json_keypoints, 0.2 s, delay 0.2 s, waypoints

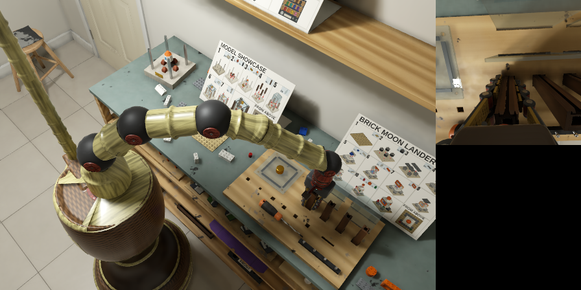R 602 -500 52, 0 0 -100, 15 -99 0, 24. Base. Camera -52 -788 1298, 35 47 -81, 79 -61 -1
{"arm": {"points": [602.3, -500.0, 171.9, 598.6, -478.2, 52.0, 605.3, -521.3, 51.9]}, "base": [0.0, 0.0, 0.000]}

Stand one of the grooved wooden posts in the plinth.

{"arm": {"points": [602.6, -499.5, 187.7, 599.7, -483.9, 67.8, 604.5, -514.2, 67.7]}, "base": [0.2, 0.5, 0.000]}
